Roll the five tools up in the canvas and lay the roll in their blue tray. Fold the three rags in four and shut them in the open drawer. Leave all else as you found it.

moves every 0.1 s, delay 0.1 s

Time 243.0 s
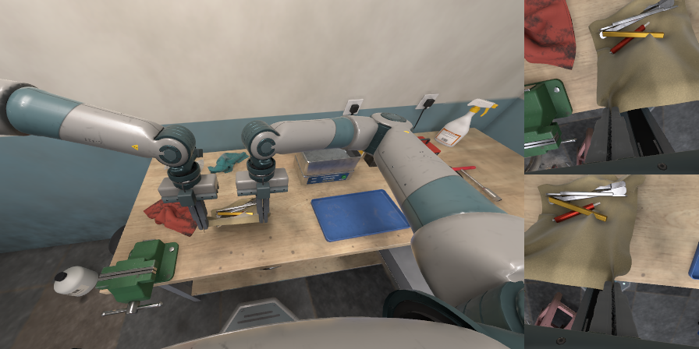C549 R501628316503598479599499510003e581572348 L457628310503598480600499510002e377530311 E492548

R505518485497499500500 L504517482496498500500
R505519486497499500500 L504518482
R505520486497499500500 L504519484497499500500
R505520486497499500500 L504520484498499500500
R504520487498498500500 L504520485498499500500
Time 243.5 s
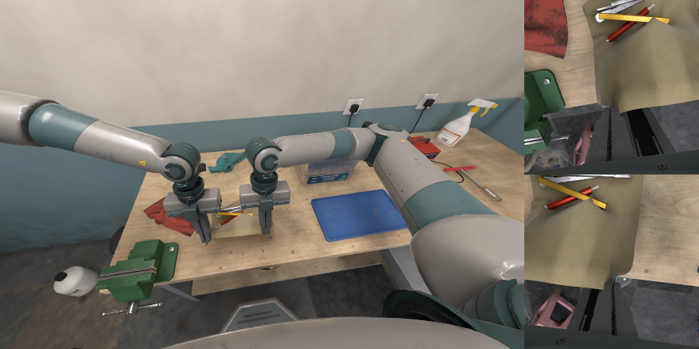C549 R503636310503597475599500512003e583579346 L459635303503597475599500512002e379535314 E492548

R504520488 L504520486498498500500
R504520489499498499500 L504519487
R504520490 L503519488e507515506
R504519492499499500500 L503519489500499500500
R503519492500498501500 L503519490500498501500
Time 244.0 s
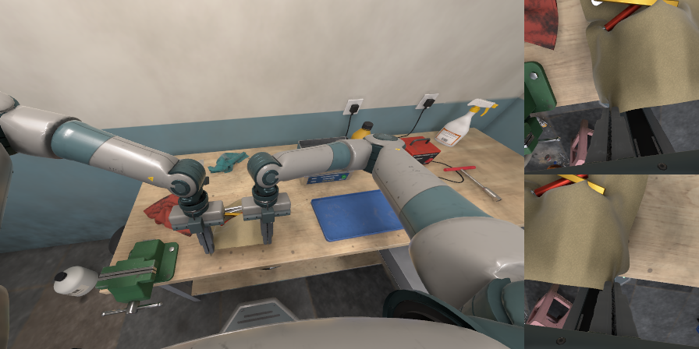C549 R504645306504596473599500514003e583585344 L460644298504596473599500514002e381543317 E492548

R504519493501498501500 L503520491501498501500
R504519493502498500500 L503520491501498501500
R504519493502498500500 L503521491502498501500
R503518494503498501500 L503520492502498501500
R503519494503498501500 L503520492503498501500
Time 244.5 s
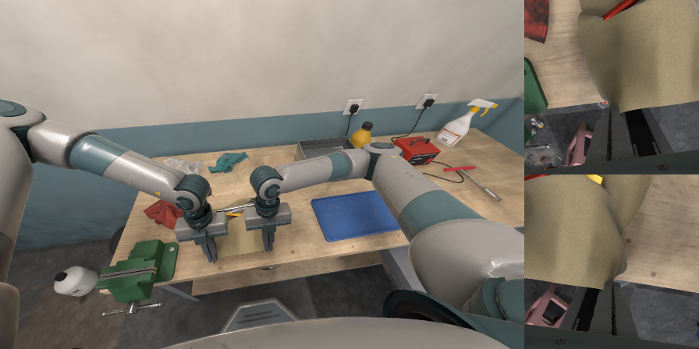C549 R505654303504597474599501517003e584591342 L461653295503597474599501516002e383549319 E492548

R503518495503498501500 L503520493503498501500e507516505
R503518495503498501500e501506497 L502520494503498501500e507516504
R503518496e503508496 L502519495503498501500e506515504
R502517497503499501500e502510495 L501518497503499501500
R502517498e502512494 L501518497503499501500
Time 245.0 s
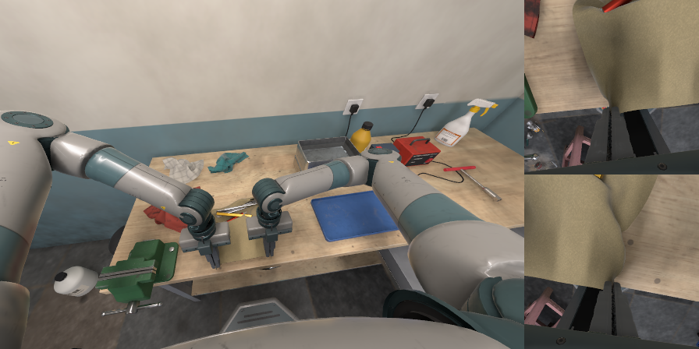C549 R506661302503598478598501519003e585595341 L462661293503598478598501519002e386556321 E492548

R502516499503500500500 L501517499503500501500
R501516499503500500500 L501517498503500501500
R501515499503500500500 L500515499503500500500
R501512499 L500512499
R501508499502500500500 L500507499
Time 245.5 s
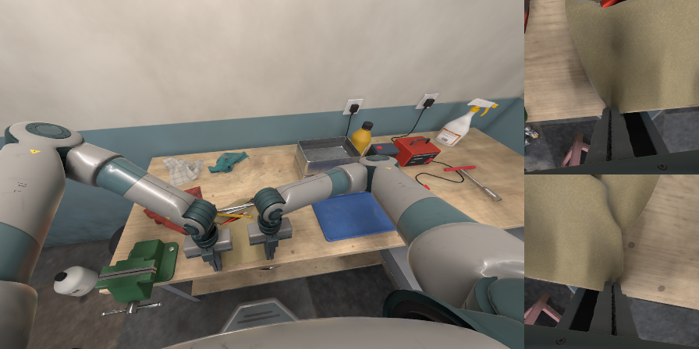C549 R507668301502598482598501519003e586600338 L463668292502598482598501519002e388563322 E492548

hold
hold
hold
hold
hold
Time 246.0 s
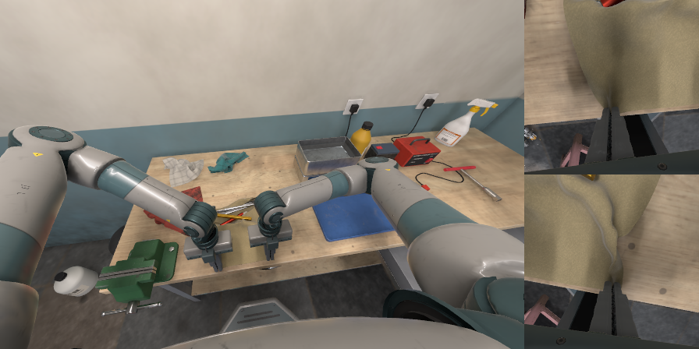C549 R507670301502599483598501519003e586601338 L463670293503598483598501519002e388565321 E492548

hold
R502500500501500500510 L498500499502500501510
R504500500503500500520 L497501499503500501520
R505501500504500501500 L496501498504500501500
R506501499505500501512 L495501498504500501512
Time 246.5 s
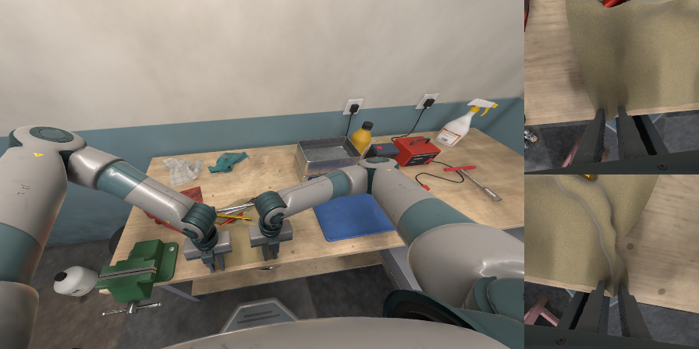C549 R507670302502599484598501519023e586601338 L462670293502599484598501519022e388565321 E492548

R506501500504500501500 L495501498504500501500
R505500500504499500500 L496501498504500501500
R503500500
hold
L499499499
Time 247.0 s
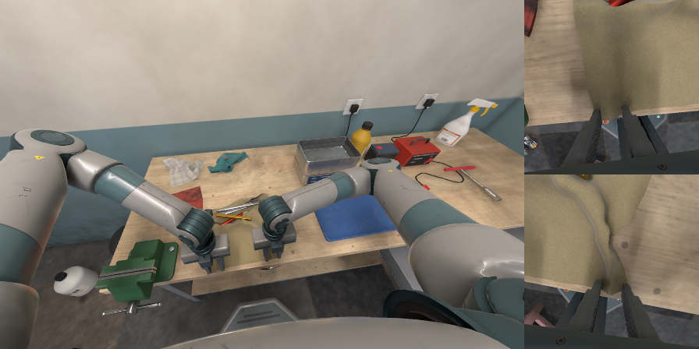C549 R510671302502599490598500520035e588601337 L460671292501599489598501519034e387566321 E492548

hold
hold
hold
R501494499 L500495499500499500500
R501489500 L500490500499499500500
R501483500500499501500 L500484500
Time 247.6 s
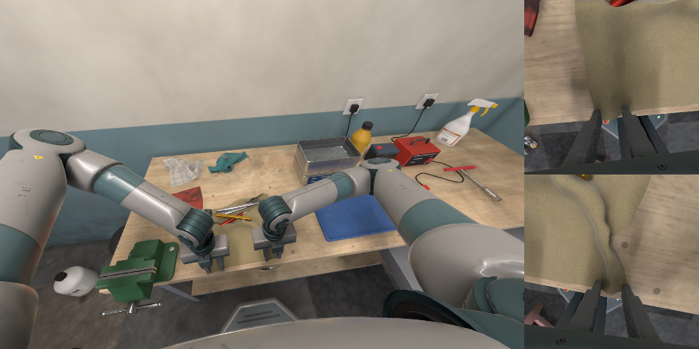C549 R510670302502599490598500520035e588601337 L460670292501599489598501520034e387566321 E492548

R501481500500498501500 L499481500498499500500e495479500
R501480500500497500500 L499479501498498500500
R501480501500497500500 L499479501498498500500
R501481502500496500500 L499481501498497500500
R501483503500496500500 L498483501499497500500
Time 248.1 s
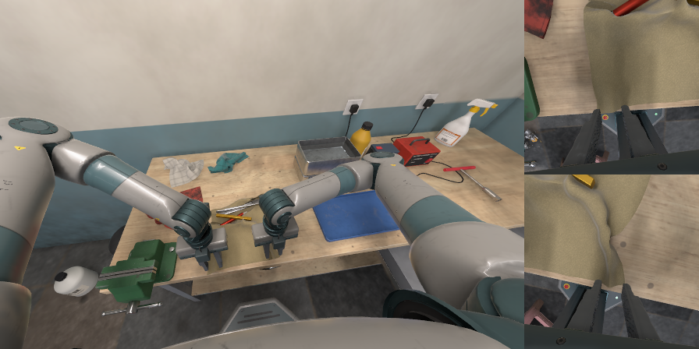C549 R510663303501599490597501523035e588597339 L460662293501599487598502522034e385559320 E492548

R502485505500494500500 L496485504500496500500
R503487508500491500500 L495486506501496500500
R504488512501488501500 L492486509501494500500
R504489516501486501500 L490487511502493501500
R505489518502483501500 L488487514502492501500
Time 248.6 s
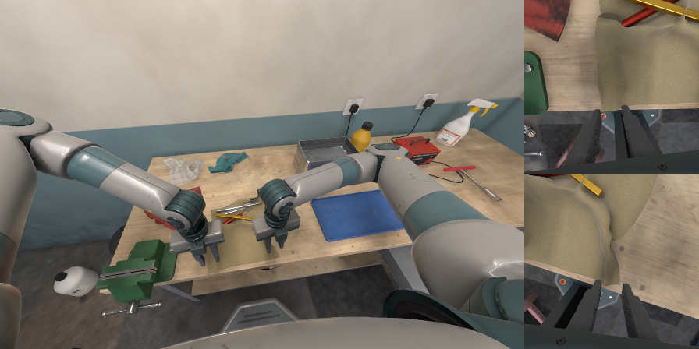C549 R511657306502600491594502534035e589591341 L457656296502599487596501528034e382554318 E492548

R506489520502481501497 L487488516503491502500e486485490
R507490523502479502500 L485488518503490501500e484483487
R508490524502478502500 L485488519503490501503
R509491526502477502500e514477501 L484488520503490501500
R508490526503477501500e513479501 L484489520503490502500
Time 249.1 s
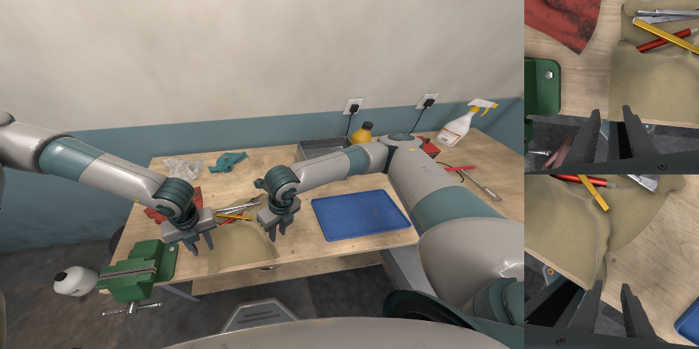C549 R514652315502600493580502559032e593584342 L452651303502600491591502540037e375547313 E492548

R508491526503477501500e513480500 L483489520504490502500
R507492525503478501500e513485499 L483490520504490502500
R507493524502478502500e513485498 L484491518504490501500
R507493523502480502500 L485492517503491501500
R507494521502482501500 L487492516503492501500
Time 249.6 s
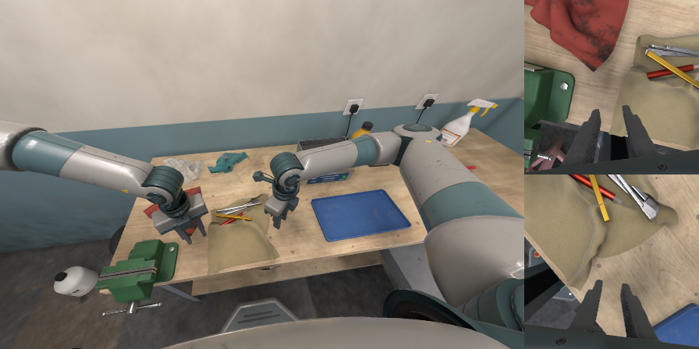C549 R517650326501600497557502582032e598576342 L445648312501600496585501553037e369543308 E492548

R506494518502484501500 L489493514502493501503
R505495515502487501500 L491494512502494501500
R504496511502490501500 L492495509502495501500
R503497507501494500500
R501498503501497500500 L498498502
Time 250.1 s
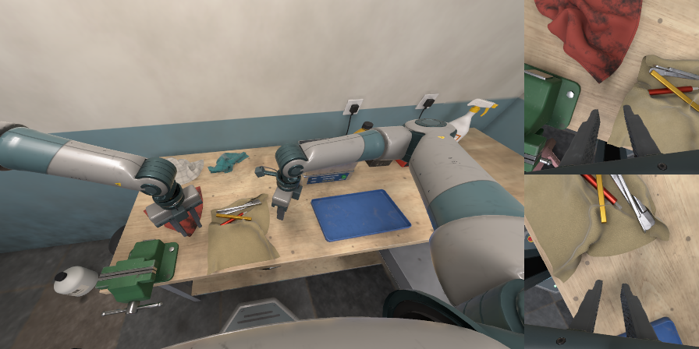C549 R519648333500600500539500592032e603572341 L440645317500600499579500561040e365541304 E492548

hold
R500499499
hold
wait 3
R491500501500498500497 L498498499500499500500
R481501503500496500500 L496496498500498500500
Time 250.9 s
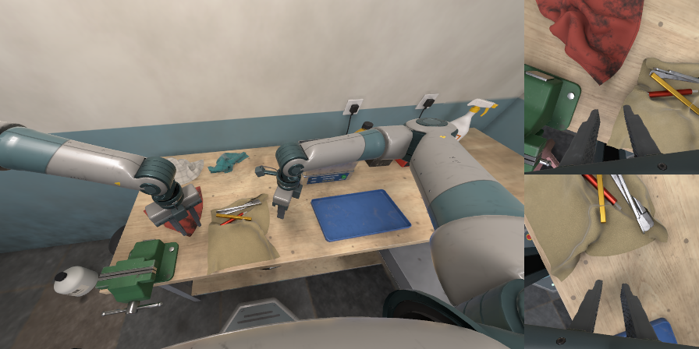C549 R519647334500600500537500593031e603571341 L440645318500600500579500562040e365540304 E492548

R469502505500494500500 L494494498500497500500
R463503506500494500500 L492494497500497500500
R458504507500493500500 L491493497500497500500
R456504507500493500500 L490493497500497500500
R455504507500493500500 L490492497500497500500
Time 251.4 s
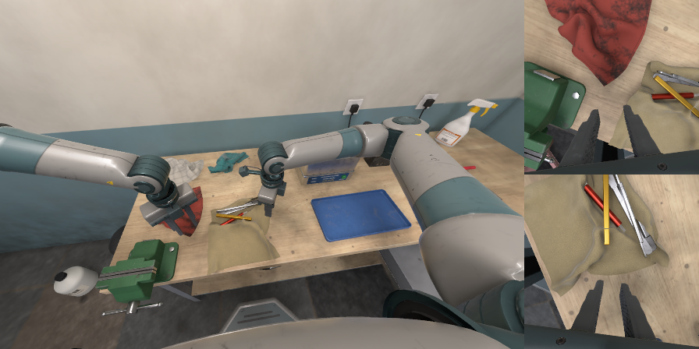C549 R505649337500600500530500596029e591573345 L437643317500600500576500565040e363540301 E492548

R457504506501493501500 L490492498500496500500
R460505505501494501500e460502507 L490492498
R464506504501495501500 L490492497500496500497
R468508503500496501500 L490492497500496501500
R470510502500497501500 L490491497500496501497
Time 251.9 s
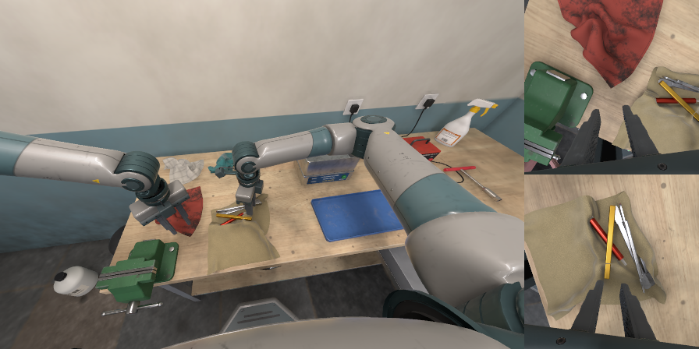C549 R490651339500600500521500598029e573574349 L433640317500600500574500568038e359538296 E492548

R472512501500498501500 L489491498500496500500
R474513501501498500500 L489490497500496500497
R476514500501498500500 L489491497500496500500e492494487
R478513500 L490491497500496500500
R482511500 L492493498500497500500
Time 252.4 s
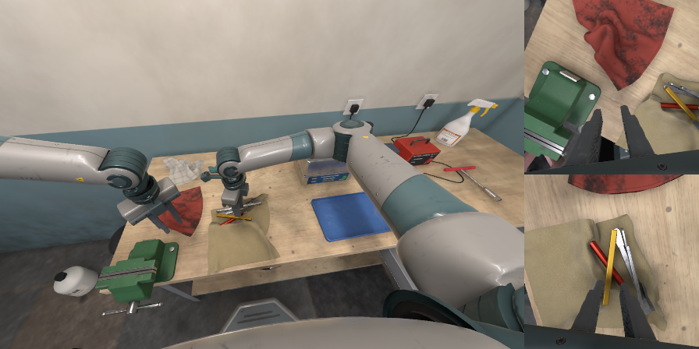C549 R477657340500600500517500598029e561578349 L428637316500600500569500572032e355536290 E492548

R487509500500499501500 L494494498500497500500
R493505500
R497502499
L500499499500500501500
L501499499
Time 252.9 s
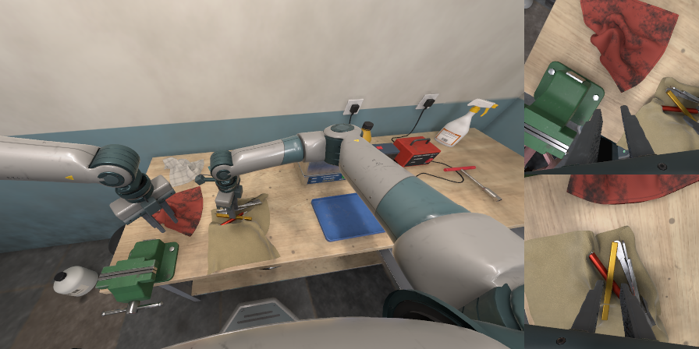C549 R472660341500600500516500599029e556580349 L426635316500600500567500575032e353535287 E492548

hold
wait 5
R501500499
R501502499
R501504499
R501505499
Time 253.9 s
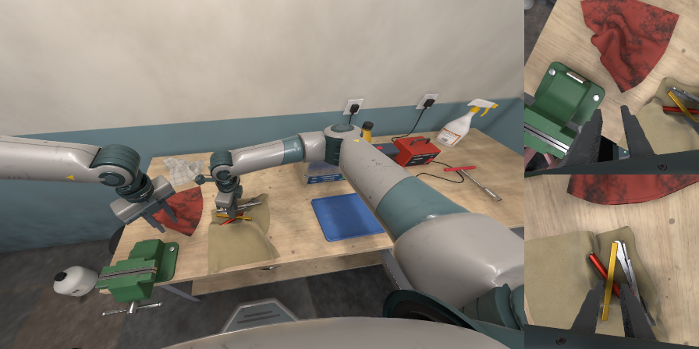C549 R472660341500600500516500599029e556581349 L425635316500600500567500574032e353535287 E492548

R501506499
R501506498
R501507498
R501507498
R501507499
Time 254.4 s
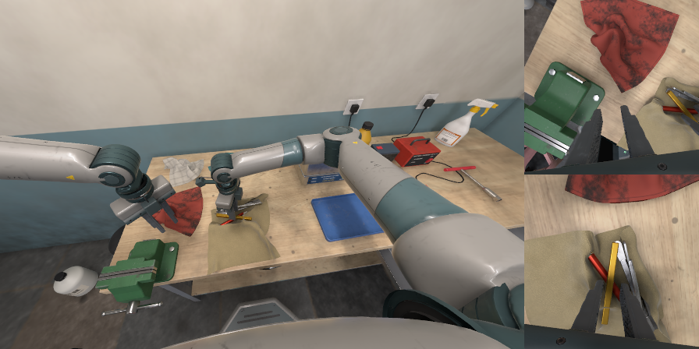C549 R472662340500600500516500599029e556582348 L425635316500600500567501574032e353535287 E492548

R502506499
R502506499
R502506498
R501506498
R501505499
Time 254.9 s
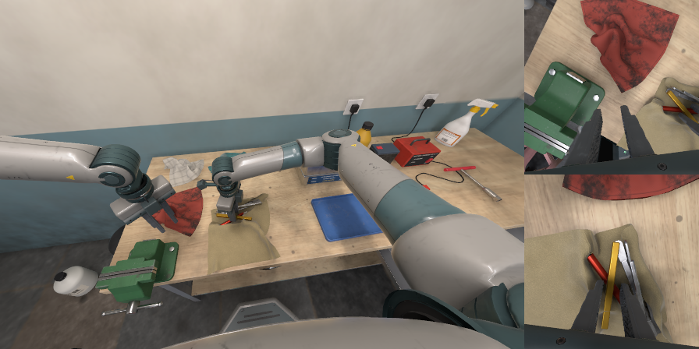C549 R472666340500600500516500599029e556584348 L425635316500600500567501574032e353535287 E492548

R501504499
hold
hold
R501500499
hold
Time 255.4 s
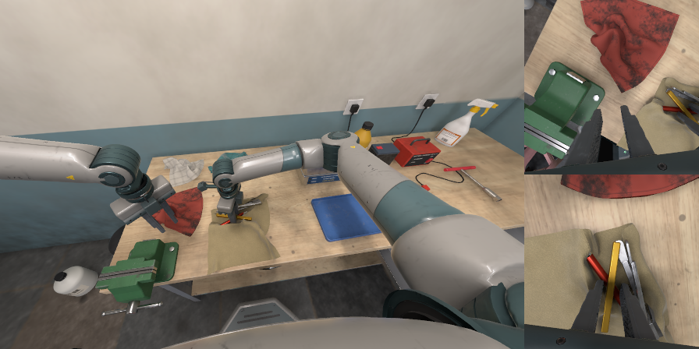C549 R472668340500600500516500599029e556585347 L425635316500600500567500574032e353535287 E492548

hold
hold
R501499499500500500494
hold
R501498499500500500494
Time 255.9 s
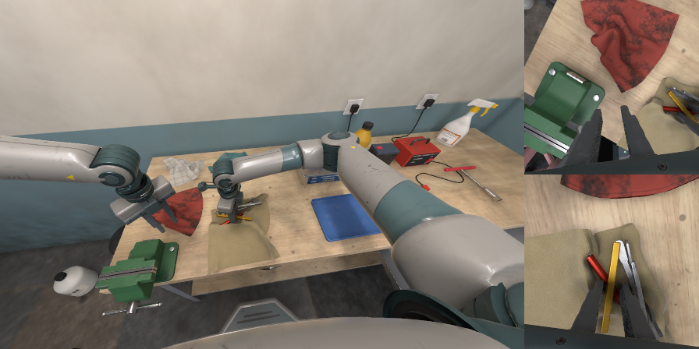C549 R472668340500600500516500599023e556585347 L425635316500600500567500574032e353535287 E492548

hold
R501498499500500500494
hold
R501499499501500500496
hold
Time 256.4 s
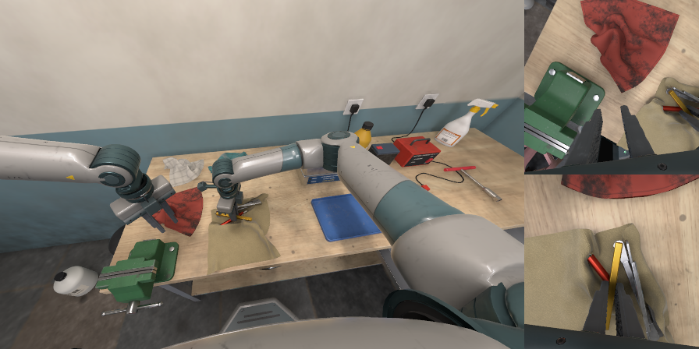C549 R472668340500600500516500599012e556585347 L425635316500600500567501574032e353535287 E492548

hold
hold
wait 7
R501497499501500500500
R501496499503500500500
R501494499505500499500
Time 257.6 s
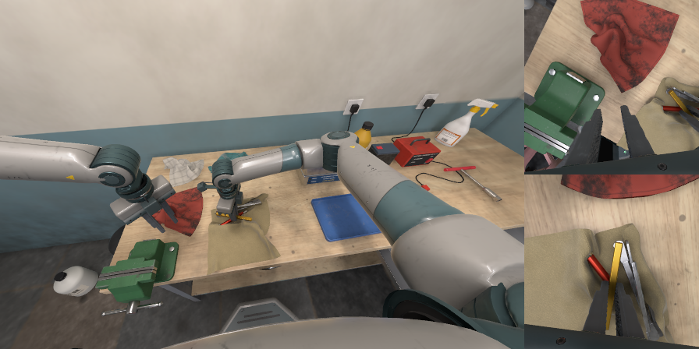C549 R472668340500600500516500599012e555585347 L426635316500600500567501574032e353535287 E492548

R501493499506500499500
R501492499507500499500
R501491499507500499500
R501490499508500499500e492490502
R501490499508500499500
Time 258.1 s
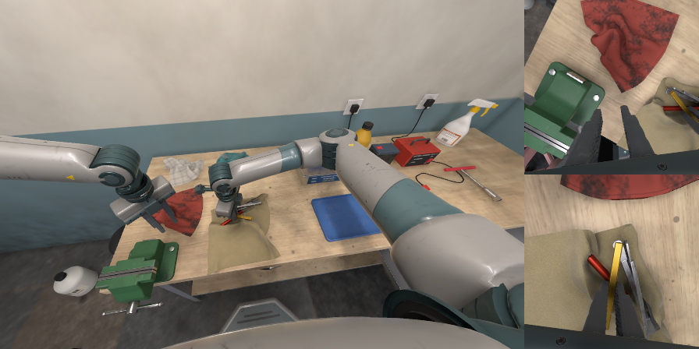C549 R472666340501600508516492598012e554583348 L426635315500600500567501574032e353535287 E492548

R501491499508500499500
R501492499508500498500
R501492499509500498500
R501492499510500498500
R501492497511500498500
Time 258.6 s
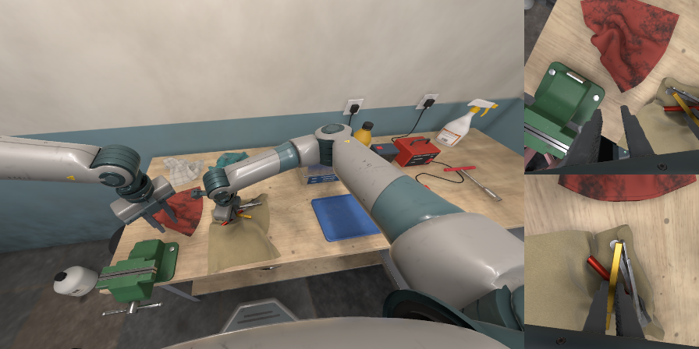C549 R472662340503598520516479597012e550580348 L426635315500600500567501574032e353535287 E492548

R502492498512500498500
R501492498513500498500
R501492498513500498500
R501491497514500498500
R502491497514500497500
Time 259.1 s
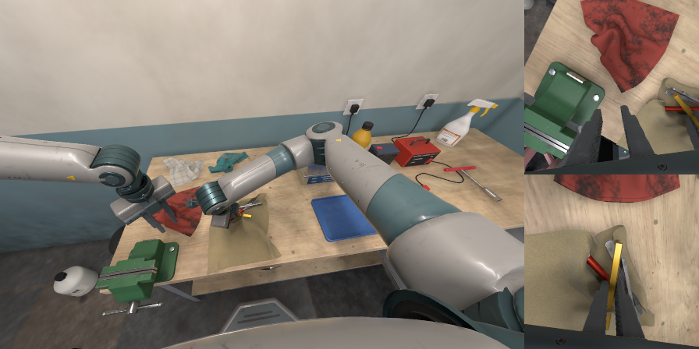C549 R472660340505593537515463592012e544579348 L426635315500600500567501574032e353535287 E492548

R502492497513500497500
R501493498512500497500e478496496
R501493498511500498500e479492497
R501494498510500498500e478489497 L502499499
R502494498509500499500e480488497
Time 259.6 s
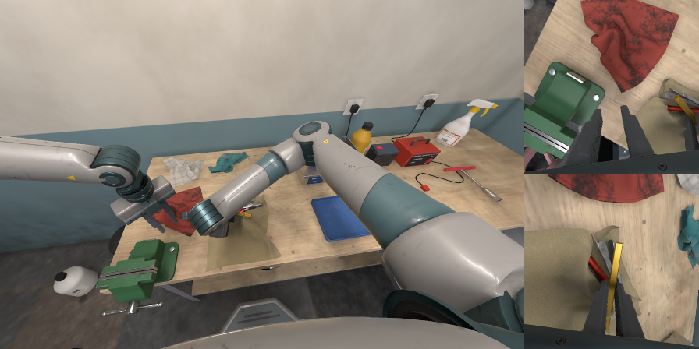C549 R472658339508584553513446583012e535578347 L426635316500600500567501574032e353535287 E492548

R502495498507500499500e482488497
Re488491498
R501497498
hold
hold
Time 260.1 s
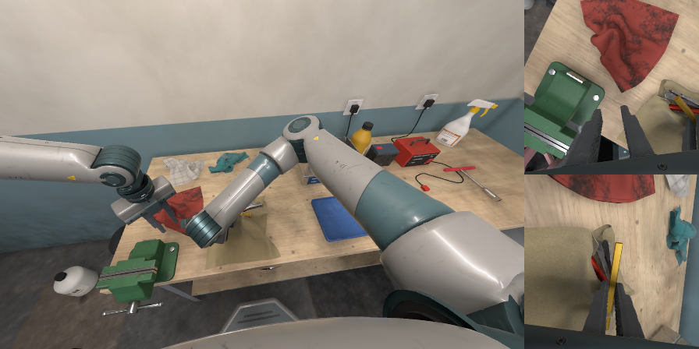C549 R472656339509579560513439578012e530574346 L426635316500600500567501574032e354535287 E492548

hold
hold
R501497499499500503500
R501496500496499506500
R501495500494497510500
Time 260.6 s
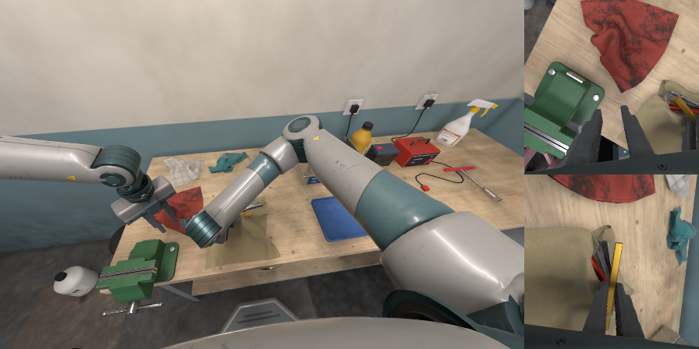C549 R472656339509579560513439578012e530574346 L426635316500600500567501574032e354535287 E492548

R501495500492496512500
R501494500491496513500
R500494501491496513500
R500494501491496514500
R500494501491496514500e548498505
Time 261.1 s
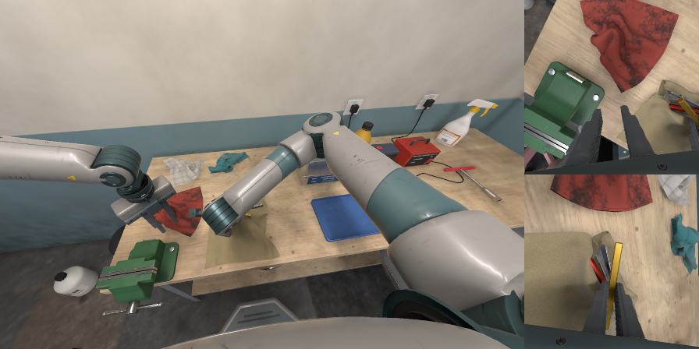C549 R472655339493586551518451585012e544573349 L426635316500600500567500574032e353535287 E492548

R500494500491496515500e549499503
R500493500490495515500
R500493500490495515500
R500493500490495515500
R499493500490496516500
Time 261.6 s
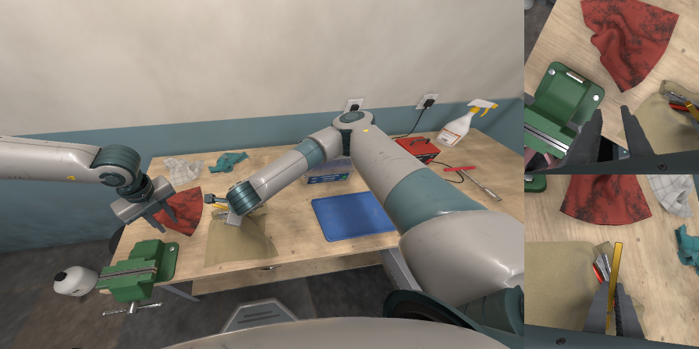C549 R471653340472588538521467592012e564572350 L426635316500600500567500574032e353535287 E492548

R499494499490496517500
R499494499490495517500
R499493499490495517500
R499493500491495517500
R498493500492496515500e535506489
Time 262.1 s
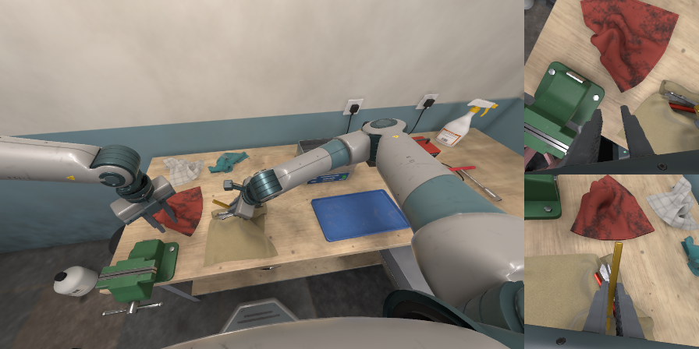C549 R470651340450584522520486597012e584576347 L425635316500600500567500574032e353535287 E492548

R498494500493497513500e527503491
R498494499494497510500
R498495499496498507500
R497495500
R496495500
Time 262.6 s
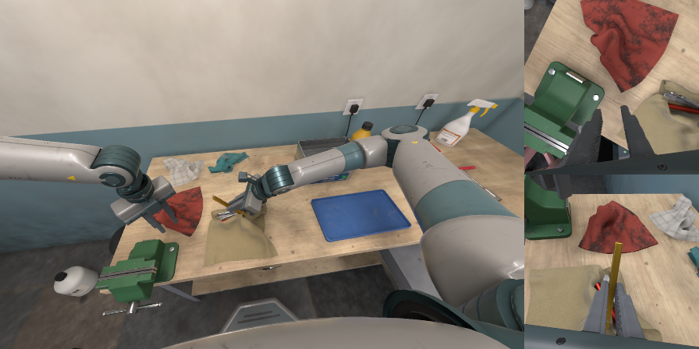C549 R469649341435575511516499599012e595578343 L425635316500600500567501574032e353535287 E492548

R496494500
R495494499
R495494500
R495494500
R495494500
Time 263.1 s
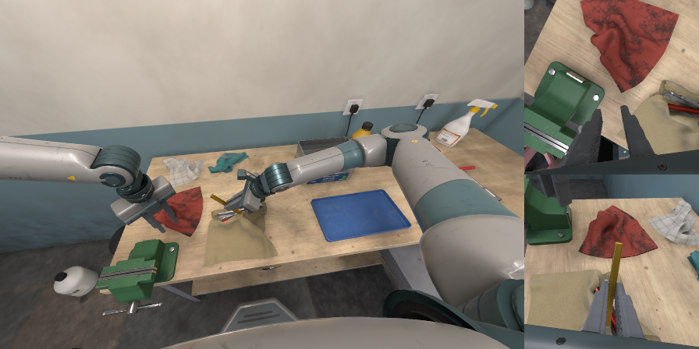C549 R467647341434574511516500599012e593577344 L425635316500600500567501574032e353535287 E492548

R495494500
R494494500
R494494500
R495495500
R495495500
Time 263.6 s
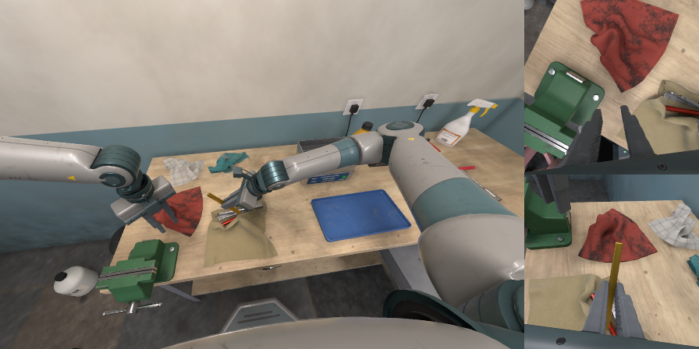C549 R464645342434574511516500599012e591576345 L425635316500600500567501574032e353535287 E492548

R496495500
R496495500
R497496499
R498497499
hold
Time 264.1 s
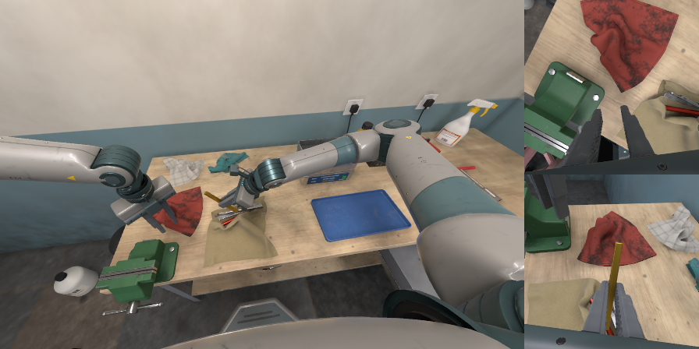C549 R462644342434574511516500599012e589575346 L425635316500600500567501574032e353535287 E492548

hold
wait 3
R509497498500499497500
R519496498499498494500
R529494498499496490500
R535493498498495488500e507457503
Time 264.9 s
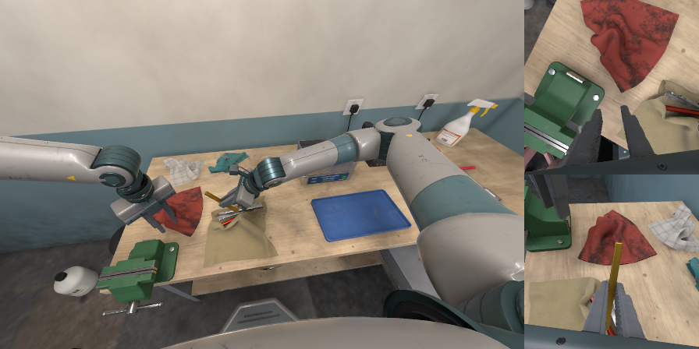C549 R464643342436576510515500599012e589573346 L426635315500600500567501574032e353535287 E492548

R539493497498495486500e507455502
R542493497498495485500e506455501
R545493496499494485500e509458498
R548494496499494485500
R549495496499495487500
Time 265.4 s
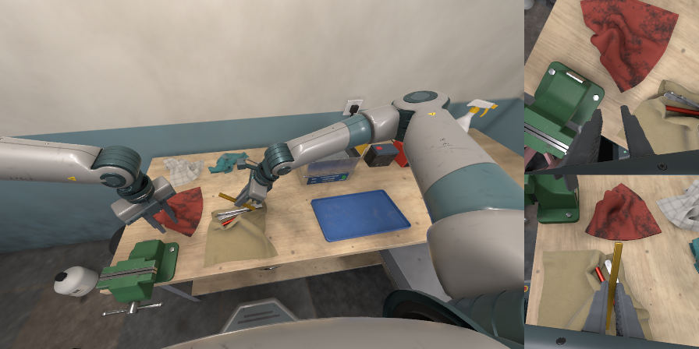C549 R479641341451587504508500600012e593556346 L425635315500600500567501574032e353535287 E492548

R550497496499495488500
R552499496500496489500
R555501496500495489500
R559503496500496489500e530486485
R563504496500495489500e534488482
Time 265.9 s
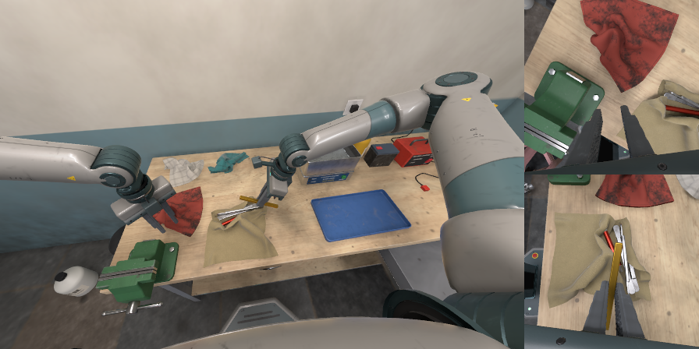C549 R500641340466594501501500600012e602547342 L425635316500600500567501574032e353535287 E492548

R567506496501496489500e535488480
R569507495501495489500
R571508495501496490500
R571509495500496490500
R571510495500496490500e542507469
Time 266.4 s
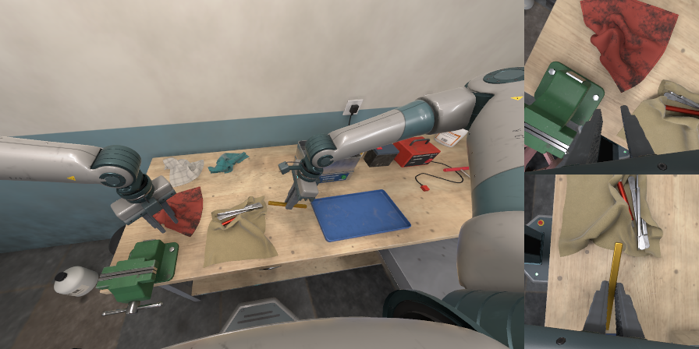C549 R527644339481598500495499600012e618543333 L425635316500600500567501574032e353535287 E492548

R570511496500496491500e544513465
R567512496501496492500e543516463
R565512496501496492500e542521461
R561512496501497493500e535519463
R557513497501497494500
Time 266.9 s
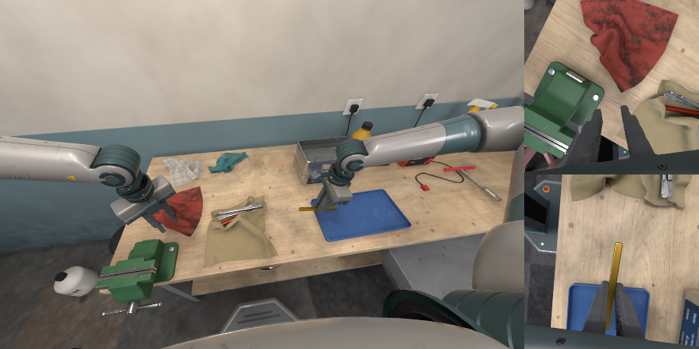C549 R556648337492600500489500599012e636547318 L425635316500600500567501574032e352535287 E492548

R550513498501498495500
R545514498
R537514499500500497500e519515475
R532515499
R528517499500500499500
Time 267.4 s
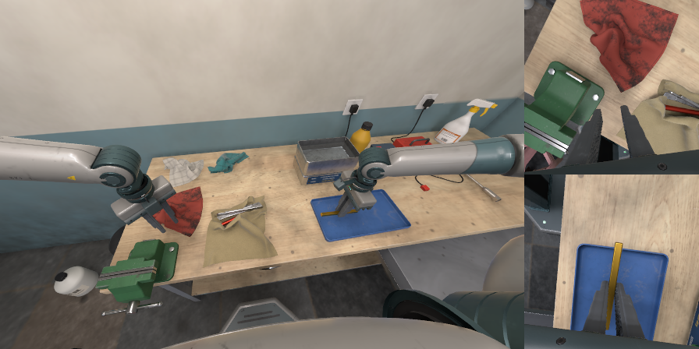C549 R576654337499600500486500599012e648553304 L425635316500600500567501574032e352535287 E492548

R525519500
R522520499
R519520500
R516518499
R512515499
